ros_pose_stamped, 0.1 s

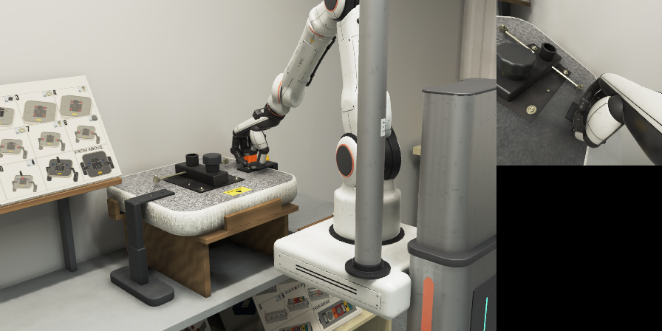R 591 -118 255, 5 0 -100, 100 6 5, 0, tips 25 50 155, 26 82 157, 9 63 93, -14 60 83, -31 58 75. Base. Camera -692 1026 748, 72 -64 -27, -67 -74 -3
pose: {position: {x: 0.5908, y: -0.1177, z: 0.2546}, orientation: {x: 0.687, y: 0.726, z: 0.018, w: 0.015}}
gripper: {position: 0.0005}
thumb: {thumb_x: 0.0249, thumb_y: 0.0504, thumb_z: 0.1547}
index: {index_x: 0.0257, index_y: 0.0817, index_z: 0.1572}
middle: {middle_x: 0.0093, middle_y: 0.0625, middle_z: 0.0930}
ring: {ring_x: -0.0145, ring_y: 0.0596, ring_z: 0.0827}
little: {little_x: -0.0305, little_y: 0.0580, little_z: 0.0751}
base: {forward: 0.0000, left: 0.0000, turn_left: 0.000}

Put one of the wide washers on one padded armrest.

pose: {position: {x: 0.5908, y: -0.1177, z: 0.2545}, orientation: {x: 0.687, y: 0.726, z: 0.018, w: 0.015}}
gripper: {position: 0.0019}
thumb: {thumb_x: 0.0249, thumb_y: 0.0489, thumb_z: 0.1547}
index: {index_x: 0.0258, index_y: 0.0832, index_z: 0.1572}
middle: {middle_x: 0.0093, middle_y: 0.0629, middle_z: 0.0936}
ring: {ring_x: -0.0148, ring_y: 0.0600, ring_z: 0.0821}
little: {little_x: -0.0297, little_y: 0.0575, little_z: 0.0760}
base: {forward: 0.0001, left: -0.0001, turn_left: 0.000}
